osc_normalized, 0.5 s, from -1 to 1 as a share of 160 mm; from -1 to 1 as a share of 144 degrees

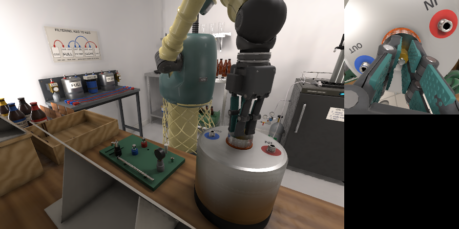R 858 -249 1042, 1 0 -100, 100 -8 1, 12. Camera 1137 -521 1219, -88 28 -38, 31 95 -1

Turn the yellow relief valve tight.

[-0.001, -0.003, 0.000, 0.000, 0.000, -0.002, 0.42]
